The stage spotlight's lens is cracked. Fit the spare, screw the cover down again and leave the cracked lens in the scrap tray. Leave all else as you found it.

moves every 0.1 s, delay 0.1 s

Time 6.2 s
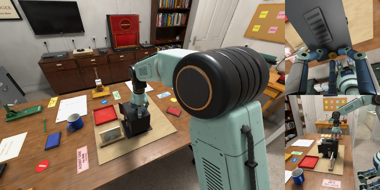C538 R502616361500600500589500454028t500478645i519511645m481511645e535522288

Rt500516492i479489487m520489487
Rt500512495i485492492m515492492
Rt500509496i488494494m511493494
Rt500507497i490495495m509494495
Rt500505498i492496497m507495497
R500499500t500504499i494497498m505496498
R500497500t500503499i495498498m504497498
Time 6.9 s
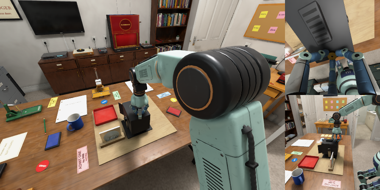C538 R502618361500600500589500454020t500481644i515508644m485509643e535522288

Ri496498498m503498499
Rt500503499i496499498
Rm502498499
R500499500500496500500t500502499i497499499
R500499500500477501500
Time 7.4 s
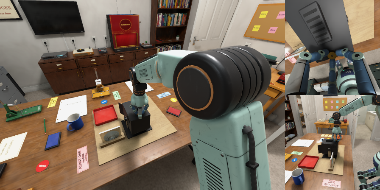C538 R502617361500600500589500454022t500480645i516509644m484509644e535522287

R500499500500457501500t500504499i495497499m504497499
R500499500500449500500i496496498m505498499
R500499500500446500500m505499499
R500500500500446500500i497495498
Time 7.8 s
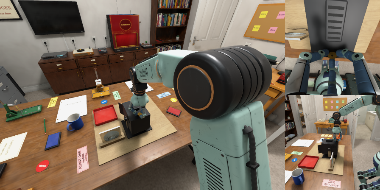C538 R502617361500600500600500507021t500481645i515510645m484508645e535522287

R500500500500446500500
R499500500500446500500m505499498
R499500500500446501500i496495497
R500500499500446501500i497494498
